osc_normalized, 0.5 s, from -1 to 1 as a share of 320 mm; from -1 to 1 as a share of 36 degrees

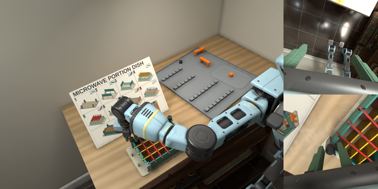R 526 -550 73, 0 0 -100, -72 69 0, 32. L 387 193 248, 0 0 -100, 0 -100 0, 110. Base. Camera 736 -4 905, -35 -62 -70, -80 59 -13

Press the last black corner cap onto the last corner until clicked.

[-0.230, -0.033, 0.095, -0.001, -0.001, 0.093, 0.49, 0.000, 0.000, 0.000, 0.000, 0.000, 0.000, -1.00, 0.000, 0.000, 0.000]
